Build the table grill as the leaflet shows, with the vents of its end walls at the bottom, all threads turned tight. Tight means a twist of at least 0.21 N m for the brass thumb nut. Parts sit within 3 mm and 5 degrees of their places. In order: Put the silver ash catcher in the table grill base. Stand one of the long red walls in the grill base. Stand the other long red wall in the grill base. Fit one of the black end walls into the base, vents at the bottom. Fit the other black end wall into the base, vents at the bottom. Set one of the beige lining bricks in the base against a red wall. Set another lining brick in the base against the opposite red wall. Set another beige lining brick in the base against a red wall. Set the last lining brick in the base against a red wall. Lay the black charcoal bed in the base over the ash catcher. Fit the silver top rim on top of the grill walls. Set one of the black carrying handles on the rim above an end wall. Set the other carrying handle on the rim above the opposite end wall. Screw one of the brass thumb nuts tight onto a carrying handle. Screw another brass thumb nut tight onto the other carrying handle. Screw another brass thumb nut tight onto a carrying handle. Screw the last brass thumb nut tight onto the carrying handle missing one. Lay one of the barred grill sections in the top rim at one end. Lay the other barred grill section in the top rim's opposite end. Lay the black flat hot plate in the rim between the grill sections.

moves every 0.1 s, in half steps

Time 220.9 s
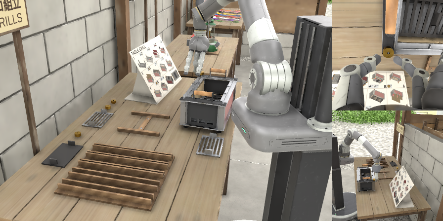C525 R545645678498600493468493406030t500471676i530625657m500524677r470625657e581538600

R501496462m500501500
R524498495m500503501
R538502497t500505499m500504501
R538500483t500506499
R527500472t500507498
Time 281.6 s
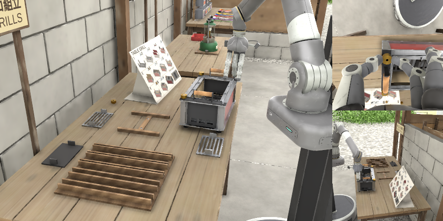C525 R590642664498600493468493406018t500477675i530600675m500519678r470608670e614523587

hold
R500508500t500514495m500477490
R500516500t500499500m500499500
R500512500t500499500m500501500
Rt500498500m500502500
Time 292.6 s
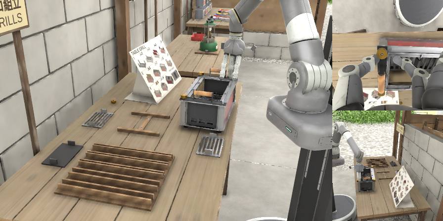C525 R587644663498600495468494405035t500467677i530625657m500525678r470622659e612523585

R538500485t500505499
R529502472t500507498
R522502483t500509498
R524502529t500510498
R522500562t500509498
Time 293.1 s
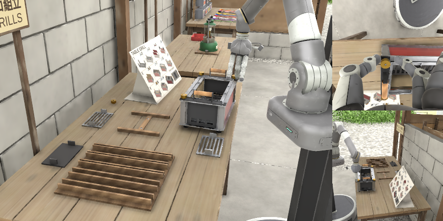C525 R595644664498600494467494406031t500472676i530625657m500527678r470622659e615522585

R503502542t500502499
R479500507t500498500
R464498501t500497501
R463502513m500495499
R473502524m500494498
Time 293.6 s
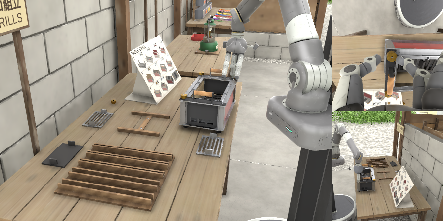C525 R589644669498600493468493406037t500471676i530625657m500532679r470622659e613526590

R479500513t500499500m500492498
R476498467
R478498436m500493498
R499498458m500499500
R521500493m500502501
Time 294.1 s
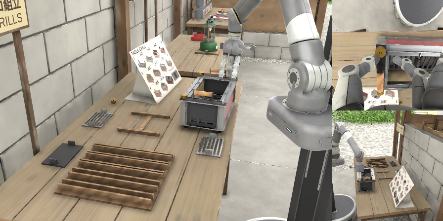C525 R585644662498600495468494405034t500467677i530625657m500524677r470622659e611523586

R536502497t500505499m500503501
R538500483t500505499
R529502472t500507499
R522502483t500509498m500501500
R524502529t500510498
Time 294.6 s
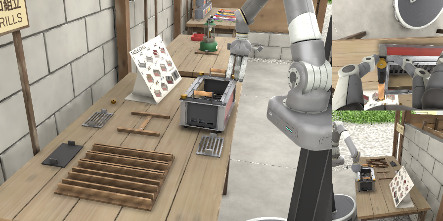C525 R593644660497600494467494406035t500469676i530625657m500527678r470622659e614521583

R522500562t500509498
R501502542t500502499
R479500507t500498500
R464498501t500497501
R463502513m500495499
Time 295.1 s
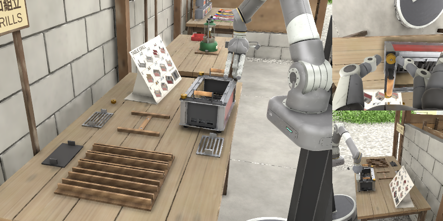C525 R591644667498600493467493406036t500472675i530625657m500531679r470622659e613525589

R473502524m500494499
R479500513m500493499
R476500467m500492499
R478500436m500493499
R499498458m500499500
